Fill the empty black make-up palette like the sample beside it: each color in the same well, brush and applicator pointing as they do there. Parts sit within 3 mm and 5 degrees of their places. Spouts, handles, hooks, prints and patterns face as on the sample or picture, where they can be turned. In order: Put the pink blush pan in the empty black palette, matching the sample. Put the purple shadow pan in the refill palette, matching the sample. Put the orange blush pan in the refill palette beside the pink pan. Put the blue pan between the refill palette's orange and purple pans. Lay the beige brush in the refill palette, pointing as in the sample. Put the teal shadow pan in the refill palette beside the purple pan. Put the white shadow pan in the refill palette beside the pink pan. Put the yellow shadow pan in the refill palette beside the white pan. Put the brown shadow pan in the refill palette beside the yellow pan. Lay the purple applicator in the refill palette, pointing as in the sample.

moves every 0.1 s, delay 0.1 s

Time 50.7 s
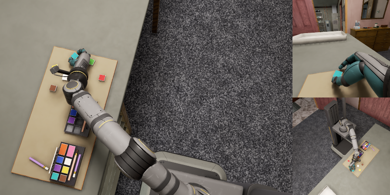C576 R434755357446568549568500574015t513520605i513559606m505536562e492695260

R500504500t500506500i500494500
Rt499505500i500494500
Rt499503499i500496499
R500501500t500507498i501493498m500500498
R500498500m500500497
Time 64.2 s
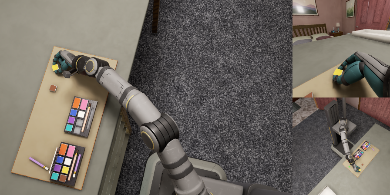C576 R417756346432569475465500594010t513523605i513556605m506536562e508702278

R503487492500503500500m500500497
R508483483501506500500t501507499i501494499
R515481468502510499500t500506499m500500497
R522482453504514498500m500500497
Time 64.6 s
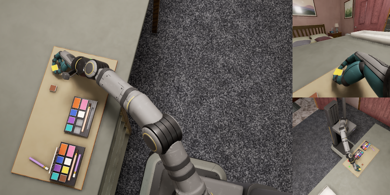C576 R418751343431569478469499595009t513524604i513555605m506536559e510697276

R527486440504517496500
R530491433505519495500
R532496430505521494500m500500498
R533500430505521494500
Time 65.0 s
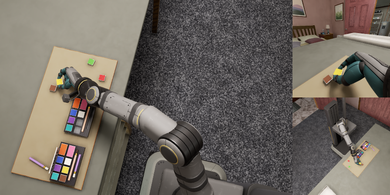C576 R426746326430571494487495599009t513524604i513555605m506536557e520680268

R533504430504522494500
R532508433504521494500
R529512440503519494500
R525514450503516495500
